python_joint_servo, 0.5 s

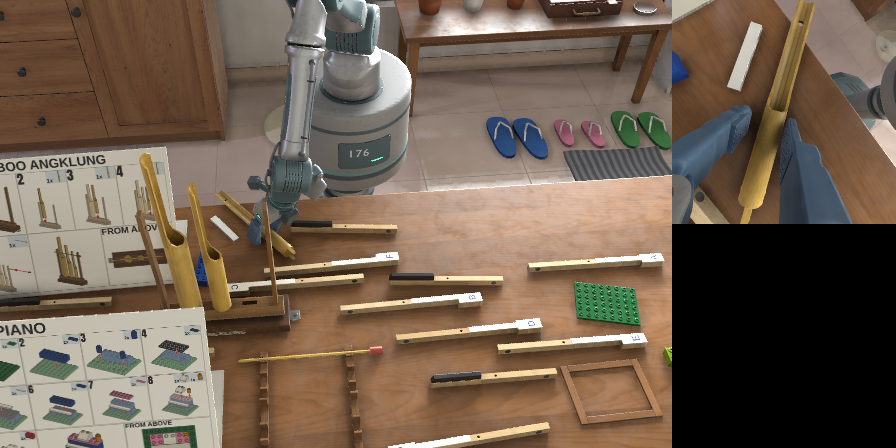R joints 29 42 105 -25 49 -38, 415 -306 761, -34 -17 -93, -45 89 1, 42. Torso joints 82. Base. Camera 1542 -446 1959, -66 17 -73, 26 96 -1
arm.servo_j([0.515, 0.726, 1.841, -0.429, 0.847, -0.657])
arm.gripper.move(0.042)
torso.move(0.082)
base.move(0.000, 0.000, 0.000)

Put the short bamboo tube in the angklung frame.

arm.servo_j([0.486, 0.662, 1.824, -0.392, 0.929, -0.680])
